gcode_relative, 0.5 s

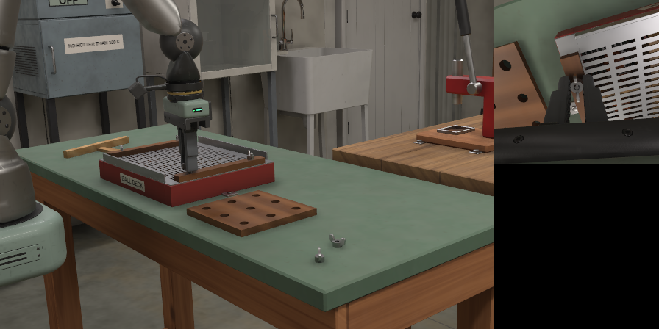R 383 -75 71, 0 0 -100, 19 98 0, 13. Base. Camera -276 -1129 369, 58 78 -24, 79 -61 -5

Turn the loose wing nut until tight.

G91 G1 X0.7 Y0.6 Z-1.0 A-0.1 B0.1 C4.5 S37.8
